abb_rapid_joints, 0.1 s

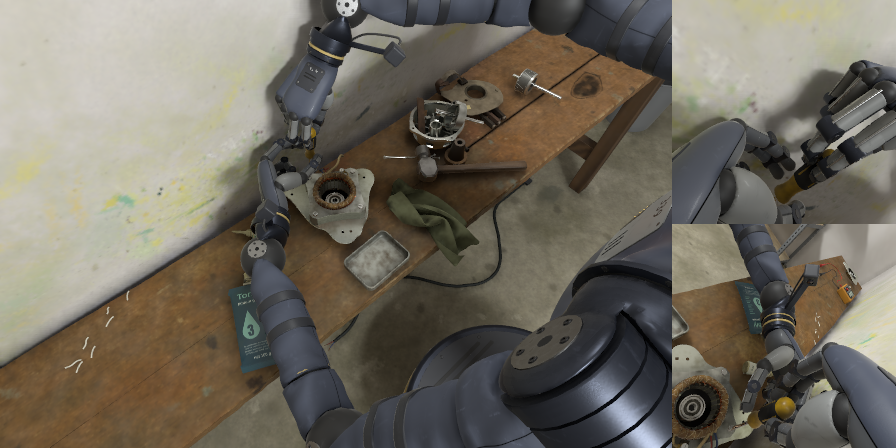R joints 83 6 -83 58 107 -65 -63, 594 89 191, 15 2 -99, -26 96 -2, 14, tips 15 31 124, 23 61 125, 6 60 125, -10 43 56, -22 42 51. L joints 20 28 -27 81 130 -31 -15, 601 95 147, 7 -100 -6, -99 -6 -14, 29, tips 15 -25 124, 23 -69 126, 6 -68 125, -10 -41 65, -21 -40 59. Torso joints 625. Base. Camera 137 405 783, 41 -33 -85, -66 -75 -3
T_ROB_R: MoveAbsJ [82.9,6.3,-83.4,58.1,107.3,-65.1,-62.6], vmax, fine, tool0;
T_ROB_R: g_MoveTo 14.3;
T_ROB_R: Set_thumb [14.7,31.2,124.0];
T_ROB_R: Set_index [23.4,61.0,125.4];
T_ROB_R: Set_middle [5.9,59.9,125.1];
T_ROB_R: Set_ring [-10.2,42.7,56.2];
T_ROB_R: Set_little [-21.8,41.5,51.2];
T_ROB_L: MoveAbsJ [20.4,28.0,-27.1,80.8,129.9,-30.8,-15.2], vmax, fine, tool0;
T_ROB_L: g_MoveTo 28.8;
T_ROB_L: Set_thumb [14.6,-24.9,124.5];
T_ROB_L: Set_index [23.4,-69.1,125.6];
T_ROB_L: Set_middle [6.4,-68.3,124.9];
T_ROB_L: Set_ring [-10.1,-40.8,64.8];
T_ROB_L: Set_little [-21.4,-39.6,58.8];
Set_torso [624.7];
Set_base [0.0,0.0,0.0];

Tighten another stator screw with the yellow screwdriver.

T_ROB_R: MoveAbsJ [84.3,12.7,-88.9,72.0,96.8,-50.2,-32.3], vmax, fine, tool0;
T_ROB_R: g_MoveTo 0.4;
T_ROB_R: Set_thumb [16.1,40.2,121.2];
T_ROB_R: Set_index [22.5,55.4,124.4];
T_ROB_R: Set_middle [5.7,56.5,123.0];
T_ROB_R: Set_ring [-10.5,42.1,55.7];
T_ROB_R: Set_little [-21.1,40.8,51.8];
T_ROB_L: MoveAbsJ [20.4,27.8,-27.0,80.4,130.0,-31.1,-15.5], vmax, fine, tool0;
T_ROB_L: g_MoveTo 29.2;
T_ROB_L: Set_thumb [14.8,-24.2,124.5];
T_ROB_L: Set_index [23.4,-69.2,125.6];
T_ROB_L: Set_middle [6.4,-68.4,124.8];
T_ROB_L: Set_ring [-10.1,-39.9,65.8];
T_ROB_L: Set_little [-21.4,-38.6,59.8];
Set_torso [625.8];
Set_base [0.0,0.1,0.0];
